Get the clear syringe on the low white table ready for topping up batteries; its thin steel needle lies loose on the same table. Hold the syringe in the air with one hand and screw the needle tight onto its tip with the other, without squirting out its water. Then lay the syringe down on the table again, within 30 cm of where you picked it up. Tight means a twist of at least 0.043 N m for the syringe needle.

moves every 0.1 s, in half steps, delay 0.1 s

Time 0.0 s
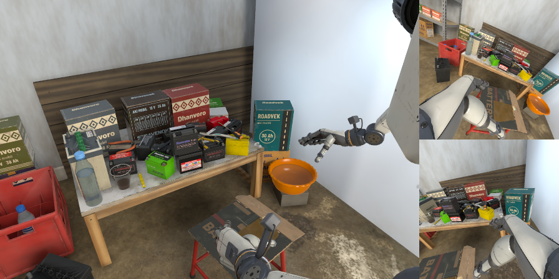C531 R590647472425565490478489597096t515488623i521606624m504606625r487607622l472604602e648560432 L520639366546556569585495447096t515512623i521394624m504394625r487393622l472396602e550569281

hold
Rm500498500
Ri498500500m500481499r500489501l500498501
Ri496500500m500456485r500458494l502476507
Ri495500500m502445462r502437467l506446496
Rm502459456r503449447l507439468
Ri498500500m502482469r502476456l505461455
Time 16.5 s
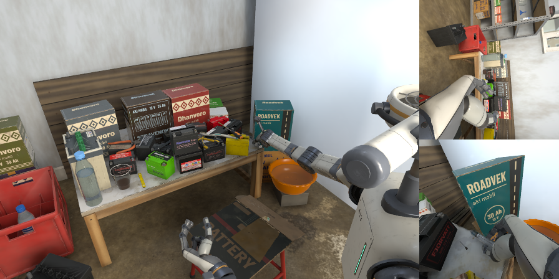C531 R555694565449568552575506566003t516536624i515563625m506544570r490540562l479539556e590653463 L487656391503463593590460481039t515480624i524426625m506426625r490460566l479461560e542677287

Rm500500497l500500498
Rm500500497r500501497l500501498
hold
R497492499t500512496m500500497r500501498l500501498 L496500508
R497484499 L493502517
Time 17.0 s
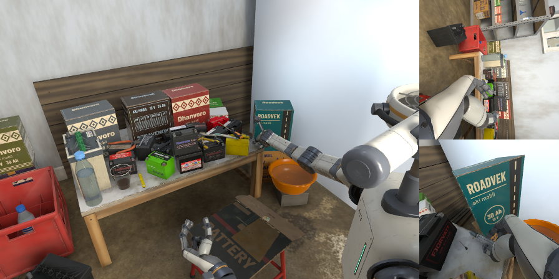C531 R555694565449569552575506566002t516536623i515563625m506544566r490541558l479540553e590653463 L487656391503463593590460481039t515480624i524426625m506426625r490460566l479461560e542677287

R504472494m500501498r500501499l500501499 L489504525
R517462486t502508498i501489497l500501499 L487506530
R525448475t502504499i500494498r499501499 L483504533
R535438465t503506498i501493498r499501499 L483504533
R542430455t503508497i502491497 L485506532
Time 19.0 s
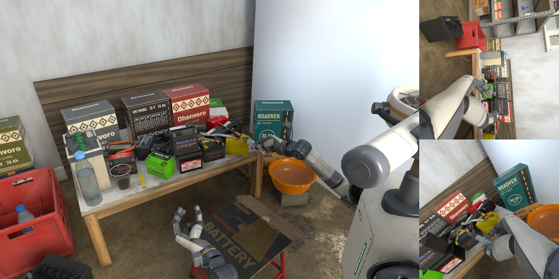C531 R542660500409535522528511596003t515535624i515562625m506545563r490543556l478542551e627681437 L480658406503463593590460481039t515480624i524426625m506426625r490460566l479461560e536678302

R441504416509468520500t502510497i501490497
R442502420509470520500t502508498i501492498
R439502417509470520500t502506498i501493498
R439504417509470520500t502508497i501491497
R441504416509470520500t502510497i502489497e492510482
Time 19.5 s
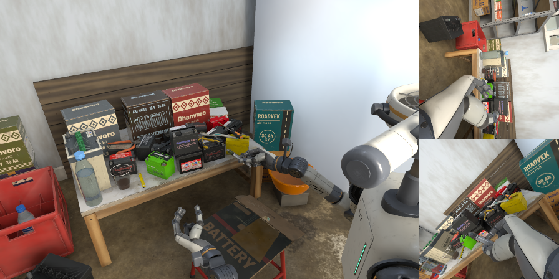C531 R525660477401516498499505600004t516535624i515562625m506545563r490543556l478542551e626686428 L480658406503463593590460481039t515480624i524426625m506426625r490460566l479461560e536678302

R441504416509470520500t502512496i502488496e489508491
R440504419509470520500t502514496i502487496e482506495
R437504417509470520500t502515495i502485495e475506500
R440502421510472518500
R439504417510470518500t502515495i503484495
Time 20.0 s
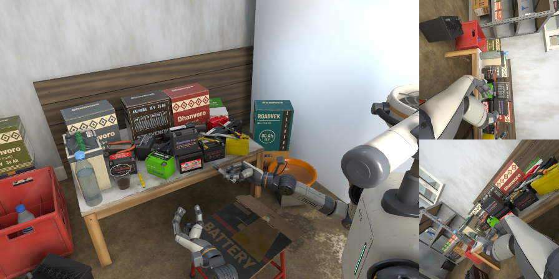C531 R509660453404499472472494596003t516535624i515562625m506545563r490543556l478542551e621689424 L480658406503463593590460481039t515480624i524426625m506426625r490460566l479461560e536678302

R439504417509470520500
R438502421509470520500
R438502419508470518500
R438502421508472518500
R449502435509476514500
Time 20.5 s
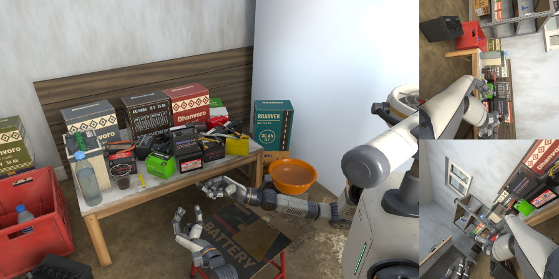C531 R492660429417486446449478583003t516535624i516561625m506545563r490543556l478542551e609689428 L480658406503463593590460481039t515480624i524426625m506426625r490460566l479461560e536678302

R464502453508482510500
R480502477
R491500492501498502500t502510497i501490496
Rt502509498i500491497
Rt502506499i500494498
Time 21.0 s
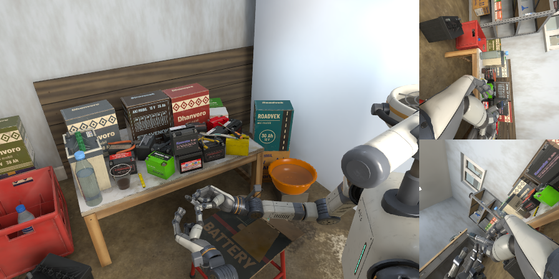C531 R484660418427481435441470575003t516535624i516561625m506545563r490543556l478542551e599688431 L480658406503463593590460481039t515480624i524426625m506426625r490460566l479461560e536678302

Lt500496500i500505500m500504500
Rl500500501 L502498508504498501500
L504496518508496504500i500505500m500504500
L505494528510492505500i500501500m500501500
L506492530512490504500t501489498i499505499m500505499r500500498l500500498
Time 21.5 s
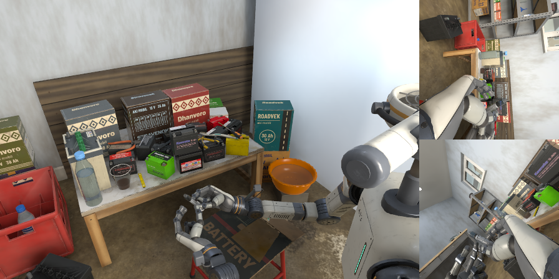C531 R484660418426481435441470575004t516534625i515562625m506545563r489543556l478542551e599688431 L480658408502460592590461481031t515476624i524431625m506430625r490460566l479461560e538680305

L507494527510492505500t500498500i500502500m500501500r500500499l500500499
L504496520508494504500t501490498i499506499m500505499r500500498l500500498
L501498510t499504501i500498500m500499501r500500501l500500501
hold
Li501496501
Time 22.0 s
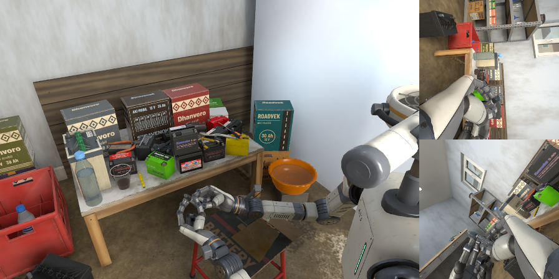C531 R484660418426481435441470575004t516534625i515562625m506545563r489543556l478542551e599688431 L481656414498454589593466484019t516469623i523436625m506434624r490460565l479461558e545685316

L500500500
Rt500508497m500500501r500500501l501500500 Lt500496500i500503500m500505500
Li500506500
Lm500505500
Lt500496500i500505500m500505500
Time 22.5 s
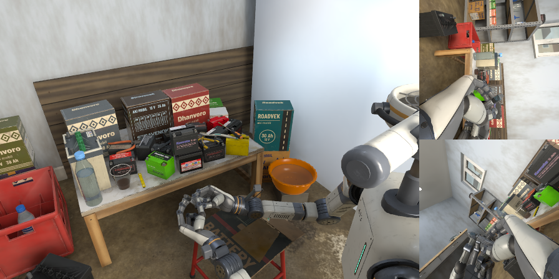C531 R484660418426481435441470575003t516535624i515562625m506545563r490543557l478542551e599688431 L481656414498454589593466484021t515471624i524435625m506436625r490460566l478461559e545685316

Li500506500m500505500
Lm500500499
Lt500501500i500506500m500499499
Rt502506498 Lt500497499i500502499m500504499
Lt501486496i499506497m500509497r500500498l501500498
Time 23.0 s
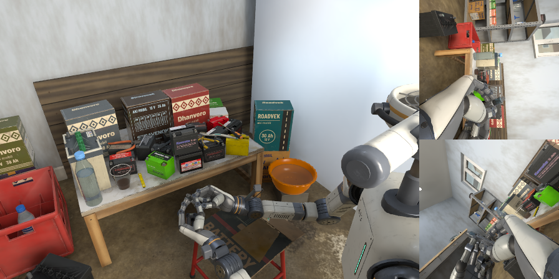C531 R484660418426481435441470575003t515535624i515562625m506545564r490543557l478542551e599688431 L481656414498454589593466484014t515469624i524441626m506438625r490460566l478461559e545685316

Lt503477492i498509496m499512496r500500497
Lt503475490i497511495m499512494l501500497
Li497512496r500500497
Li498512495m500513494r500500497l501500497
Lt502478491i498513495
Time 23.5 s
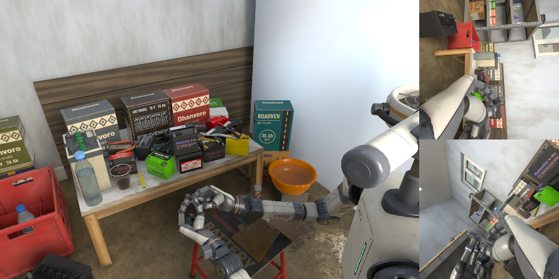C531 R484660418426481435441470575004t516535624i515562625m506545564r490543557l478542551e599688431 L481656414498454589593466484010t515466623i523442625m506440625r490460563l479461557e545685316

Lr500500497l500500498
Rt501506499i501495499 Ll500500498
Rt500502500i500498500 Lr499500497
Rt500499500i500501500
Rt500497500i500503500 Lr500499498l500499499
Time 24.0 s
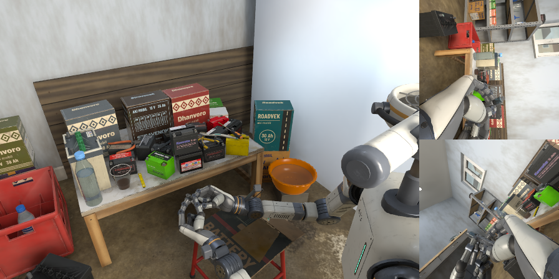C531 R484660418426481435441470575004t516534624i516562625m506545564r490543557l478542551e599688431 L481656414498454589593466484009t515466624i523442625m507441625r491460559l479461553e545685316

Rt500495500i500505500
hold
R500500500t500496500i500502500m500500502r500500502l500499501 Lr499499499l500499499
Rt500497500m500500506r500500504l501498505
Rt500497500r500498506l500499503
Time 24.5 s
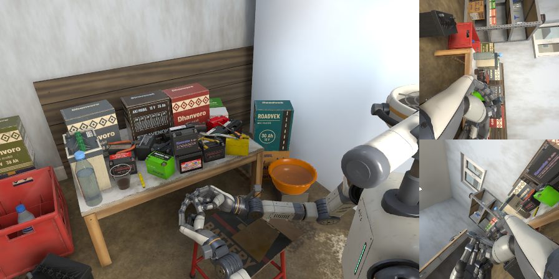C531 R484660418426482435441470575012t515529624i516567625m506545564r490543557l478542552e599688431 L481656414498454589593466484009t515466624i523442625m507441625r490459557l479460552e545685316

Rm500501504r500500504 Li498512495r500498499l500499499
Rm500498504r500500502l501498503
Ri499500500m500499504r500500502l501498503
hold
Rm500500502l500500502
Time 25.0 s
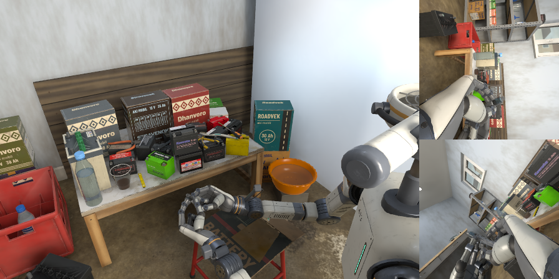C531 R484660418426481435441470575014t515526624i516567625m507543572r490542563l479538557e599688431 L481656414498454589593466484009t515466624i524443625m507441625r490457556l478458551e545685316

Rr500499501
R503498501t500498500i500502500l500501501
R516486511r500499501
R533474523503500501500
R540478519515500506500r500500501
R539486508527500512500
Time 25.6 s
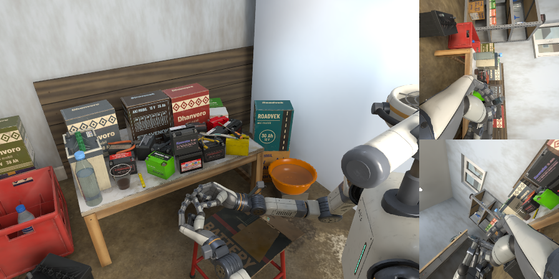C531 R488657421426482435441469575017t515525624i515569625m507543574r490540565l478539559e602687434 L481656414498454589593466484009t515466624i524443625m507441625r490457556l478458551e545685316

R536494501532500515500 L500500500495502504500
R531498498535500516500 L501500497490506508500
R527502498535502516500 L503502497485510511500
R526504496534502514500 L503502495479512513500
R527504493534502514500 L500502494477514514500
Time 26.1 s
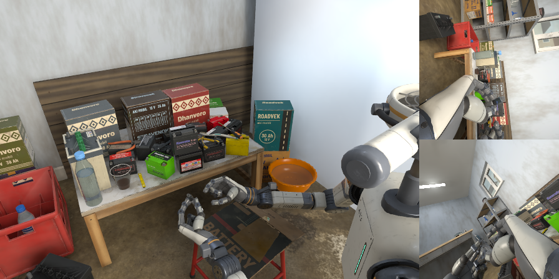C531 R497656421427492432448442562017t515525624i515569625m507543574r490541566l478539559e610683440 L482657413504460591594470483009t515466624i524443625m507441625r490457556l478458551e540682312

R525504492533500517500 L500504494477512514500
R523504493533500517500e512496504 L503504495477512514500t503477491i498511496m498513494
R523504493534502514500e512496504 L503502495475514514500
R522504491534502514500 L503502495477514514500
R518504492532500515500 L503502495477512514500
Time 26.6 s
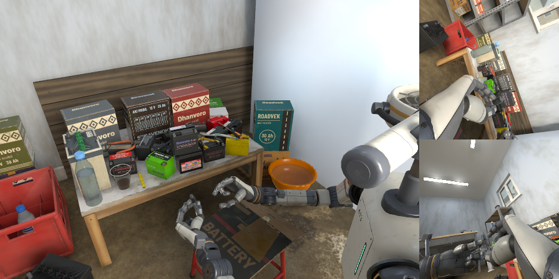C531 R504658419426504433458419541017t515525624i515569625m507543574r490541566l478539559e614681442 L483658412520482596595478477009t516466624i524442625m506441625r490457556l478458551e527667301

R516504492532500515500 L503502495477512514500
R514506491535500516500 L503502495475514514500
R511506490534502514500 L503502495477514514500
R509506489534502514500 L503502495477512514500
R507508489534500514500 L503502497477512514500
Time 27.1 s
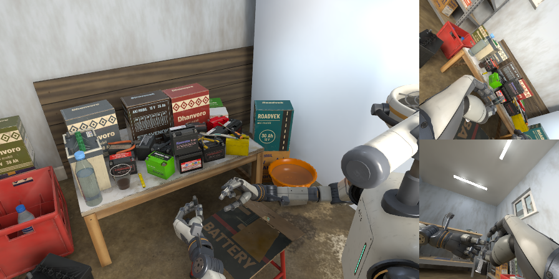C531 R508659417424514436470406515017t515525624i515569625m507543574r490541566l478539559e616679444 L484660411531503595594484470009t516466624i524442625m505442625r490457556l478458551e517647296

R505508490532500515500 L503502497477512514500
R503508489532502515500 L504502499477512514500
R500508487535502516500 L504502499475514514500t501477491
R499508485535500516500 L504502499475514514500
R498510488534502514500 L503502497477512514500
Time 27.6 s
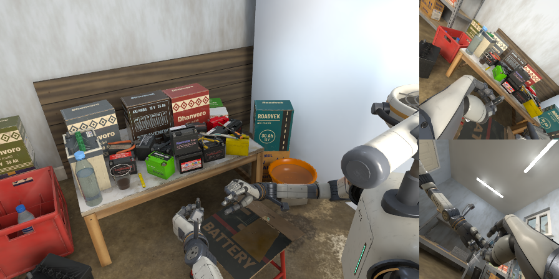C531 R509662414420523444485403482017t515525624i515569625m507543574r490541566l478539559e615677447 L486661410541530586591489461009t516466624i524442625m505442625r490457556l478458551e514625300

R496510487534502514500 L504502499477512514500
R494508487532502515500 L506502498477514514500
R494508487534500514500 L506502498477514514500
R494510487534500514500 L504502499477512514500
R492508488534502514500 L504504501477512514500e514456535
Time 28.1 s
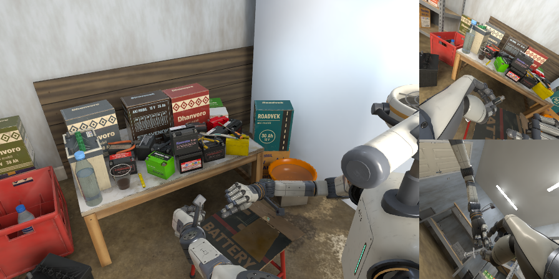C531 R507665411416528454497412452017t515525624i515569625m507543574r490541566l478539559e612676449 L487663409545552572587492452009t516466624i524442625m505442625r490457556l478458551e515607308

R488508489532502515500 L506504500476514516500
R479502494527502512500 L506504498475514514500
R470498499521502508500 L506502498477512514500
R472494503512500504500 L504502501483510512500t500477491
R478492505 L503502501486508509500
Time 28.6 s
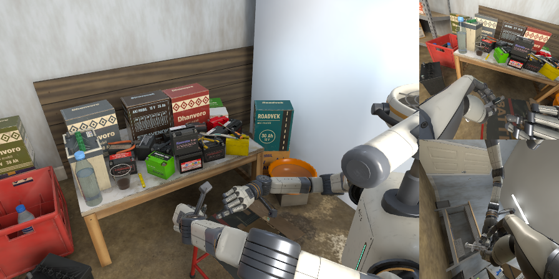C531 R502666409412529463505428430017t515525624i515569625m507543574r490541566l478539559e607673451 L488665407544572554582492444009t516466624i524442625m505442625r490457556l478458551e520596319

R489496504500500500500
L502500499
hold
R500498500
Ri500499500
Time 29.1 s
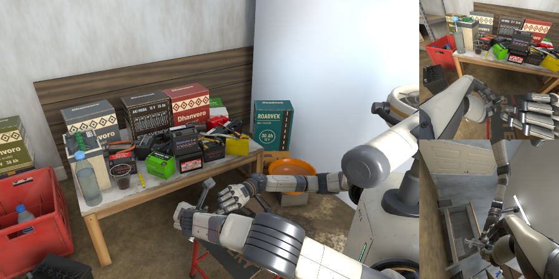C531 R499665410412529464506430429017t515525624i515569625m507543574r490541566l478539559e604673452 L488665407543577548580491441009t515466624i524442625m505441625r490457556l478458551e522594322

R496498499496504499500t500504499i500495499r500500499
R491496499491510497500t500501500i500499500r500499500
R487492498486514496500t500504499i500495499r500500499
R485490499484518495500t500508499i501492498m500500497r500500497l501500498
R482490502484518495500t500499501i500501500m499500500r500500501l501500501
